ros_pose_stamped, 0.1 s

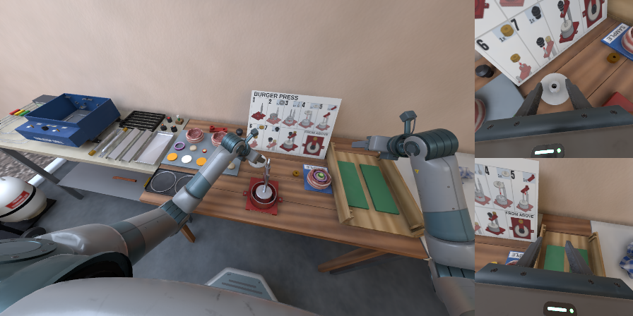R 692 -396 191, 71 0 -71, -1 -100 0, 60. L 686 22 37, 52 -36 -78, -56 -83 1, 60. Base. Camera 132 14 665, 64 13 -76, 20 -98 0
right_pose: {position: {x: 0.6918, y: -0.3961, z: 0.1915}, orientation: {x: 0.924, y: -0.003, z: 0.382, w: 0.000}}
right_gripper: {position: 0.0603}
left_pose: {position: {x: 0.6864, y: 0.0222, z: 0.0371}, orientation: {x: 0.901, y: -0.278, z: 0.318, w: 0.101}}
left_gripper: {position: 0.0600}
base: {forward: 0.0000, left: 0.0000, turn_left: 0.000}

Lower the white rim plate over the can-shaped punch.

right_pose: {position: {x: 0.6917, y: -0.3960, z: 0.1916}, orientation: {x: 0.924, y: -0.003, z: 0.382, w: 0.000}}
left_pose: {position: {x: 0.6919, y: 0.0191, z: 0.0260}, orientation: {x: 0.901, y: -0.277, z: 0.319, w: 0.100}}
base: {forward: -0.0002, left: -0.0002, turn_left: 0.000}
